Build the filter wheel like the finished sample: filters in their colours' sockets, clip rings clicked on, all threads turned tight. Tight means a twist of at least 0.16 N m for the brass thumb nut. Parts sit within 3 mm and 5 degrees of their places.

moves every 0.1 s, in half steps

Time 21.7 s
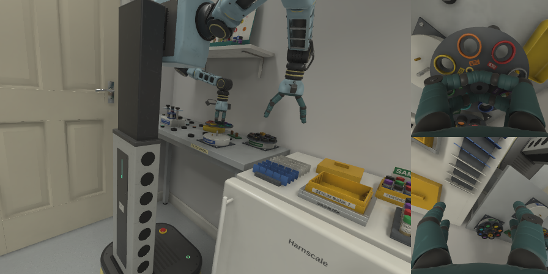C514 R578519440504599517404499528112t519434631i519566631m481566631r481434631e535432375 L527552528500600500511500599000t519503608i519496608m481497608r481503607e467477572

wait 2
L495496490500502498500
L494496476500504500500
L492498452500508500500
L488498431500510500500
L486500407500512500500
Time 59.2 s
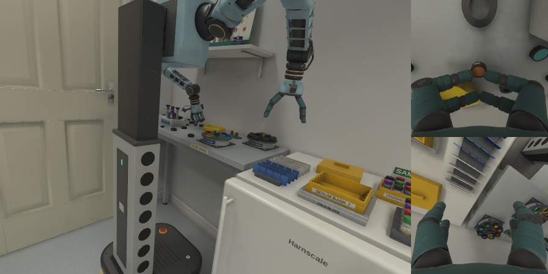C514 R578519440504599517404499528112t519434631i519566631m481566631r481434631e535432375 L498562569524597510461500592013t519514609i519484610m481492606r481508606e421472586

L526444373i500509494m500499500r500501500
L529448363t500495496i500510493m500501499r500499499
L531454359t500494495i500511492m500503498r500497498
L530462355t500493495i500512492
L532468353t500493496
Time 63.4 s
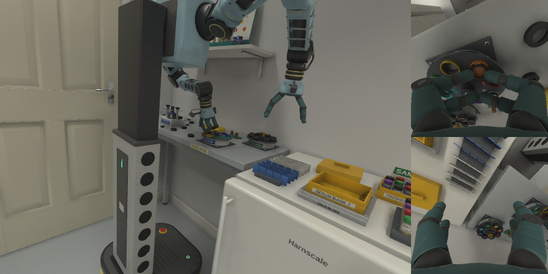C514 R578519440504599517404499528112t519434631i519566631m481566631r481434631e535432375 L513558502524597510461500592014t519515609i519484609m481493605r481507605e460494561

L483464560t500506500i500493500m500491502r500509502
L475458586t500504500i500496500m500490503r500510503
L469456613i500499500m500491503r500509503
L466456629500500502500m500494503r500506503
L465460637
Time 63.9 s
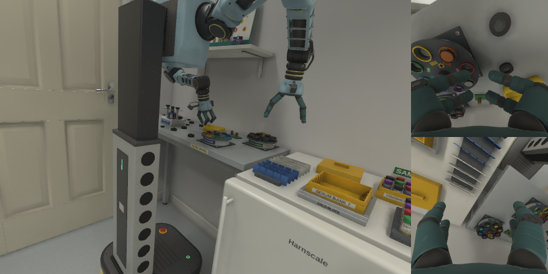C514 R578519440504598517404499528112t519434631i519566631m481566631r481434631e535432375 L509550519524597510461500592024t519520609i519479609m481482608r481518608e450487574

L463466641
L462472644e399426562
L462478646
L460482648r500501500
L460488648
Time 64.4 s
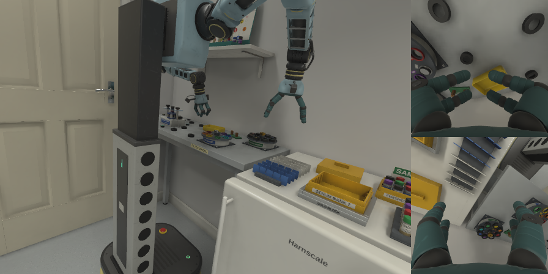C514 R578519440504598517404499528112t519434631i519566631m481566631r481434631e535432375 L504545544523597510461500592024t519520609i519479609m481481609r481519609e431474586

L458492648
L458496648
L456502646
L456506646
L454512646
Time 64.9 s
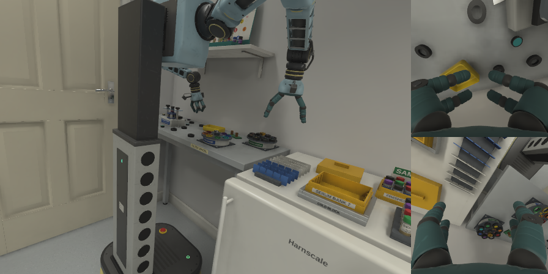C514 R578519440504598517404499528112t519434631i519566631m481566631r481434631e535432375 L495545575523597510461500592024t519520609i519479609m481481609r481520609e414464588

L452516644
L452520644
L449526643
L447532641
L447540635
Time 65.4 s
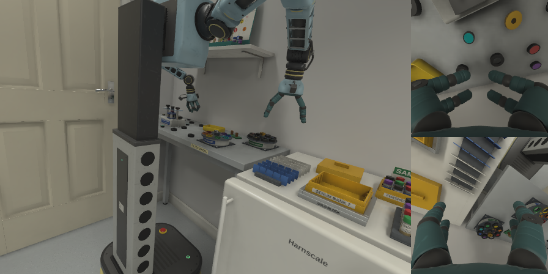C514 R578519440504599517404499528112t519434631i519566631m481566631r481434631e535432375 L488548600523597509461501592024t519520609i519479609m481481609r481520609e407461586

L446546627e508504501
L447550615502498498500
L452552596
L458554578
L469552557
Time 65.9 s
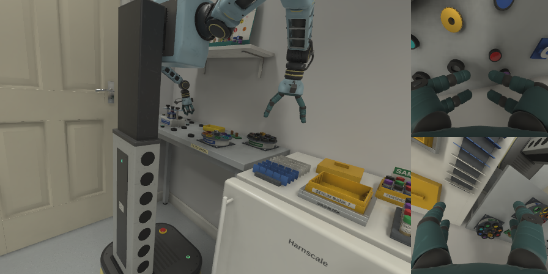C514 R578519440504599517404499528112t519434631i519566631m481566631r481434631e535432375 L478559624524597509460501592024t519520609i519479609m481481609r481520609e410463587

L477548538
L484538521502500500500
L491528511
L494516504
L498508500
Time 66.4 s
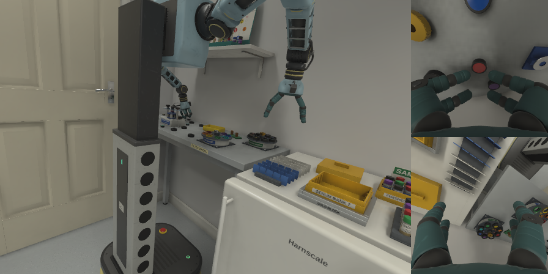C514 R578519440504599517404499528112t519434631i519566631m481566631r481434631e535432375 L475566630524597510460500592024t519520609i519479609m481481609r481520609e413467586

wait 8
L500498498
hold
hold
hold
L500506496
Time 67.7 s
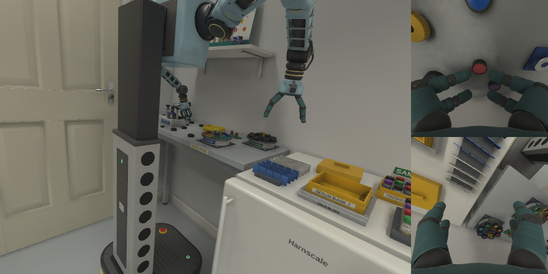C514 R578519440504599517404499528112t519434631i519566631m481566631r481434631e535432375 L475566630524597510460500592024t519520609i519479609m481481609r481520609e413467586

L500512496
L500514496
hold
hold
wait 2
L498498498t500495500i500510500m500505500r500490500
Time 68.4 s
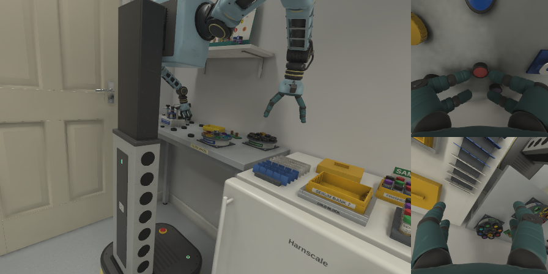C514 R578519440504599517404499528112t519434631i519566631m481566631r481434631e535432375 L475569629524597510460500592024t519520609i519479609m481481609r481520609e414468586

hold
Lt500495500i500505500m500505500r500495500
Lt500500499i500500499m500505500r500496500
Lm500505500
Lt500498499i500504498m500502499r500497499
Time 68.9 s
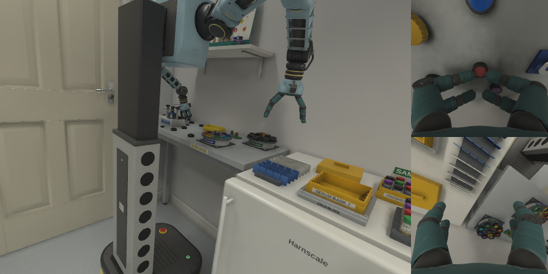C514 R578519440504599517404499528112t519434631i519566631m481566631r481434631e535432375 L475568629524597510460500592014t519516609i519486609m481487609r481512609e414468586

Lt500496499i500506498m500502498r500497498
Li500506498
L500496498t500496498i500507497m500502498r500497498
L502488496t500495497i500508495m500502498r500497498
L509474487m500503498r500497498
